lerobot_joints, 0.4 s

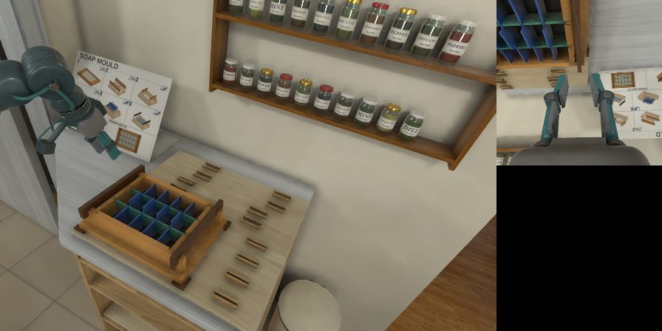R joints 32 104 15 15 12 -85 -31, 538 -250 214, 37 0 -93, 1 100 1, 34. Torso joints 615. Camera 142 -755 639, 76 26 -60, 42 -90 13
{"j1.pos": 31.9, "j2.pos": 104.2, "j3.pos": 15.1, "j4.pos": 14.6, "j5.pos": 11.6, "j6.pos": -85.5, "j7.pos": -30.5, "grip.pos": 36, "t1.pos": 614.9}

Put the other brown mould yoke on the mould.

{"j1.pos": 32.0, "j2.pos": 104.9, "j3.pos": 16.0, "j4.pos": 15.6, "j5.pos": 11.7, "j6.pos": -86.2, "j7.pos": -30.4, "grip.pos": 36, "t1.pos": 614.8}
